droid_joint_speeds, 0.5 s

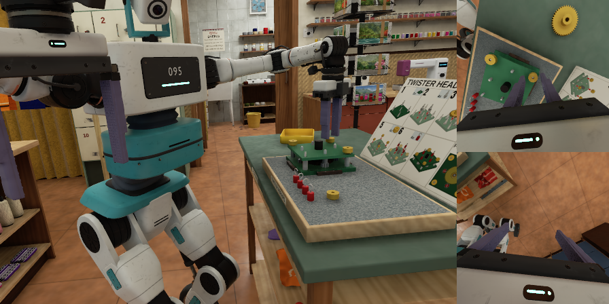R joints -3 109 24 117 -64 99 -147, 330 -386 218, 0 0 -100, 0 -100 0, 128. L joints 102 66 -95 101 -84 95 -162, 446 356 114, 0 0 -100, 31 95 0, 42. Torso joints 272. Base. Camera 707 -564 333, -56 78 -28, 82 57 -6

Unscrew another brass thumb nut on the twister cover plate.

[0.00, 0.01, 0.00, -0.01, 0.01, 0.01, 0.00, 0.00, 0.06, 0.00, -0.14, 0.03, -0.01, -0.09, -0.12, 0.99, -0.004, 0.000, 0.000, 0.000]
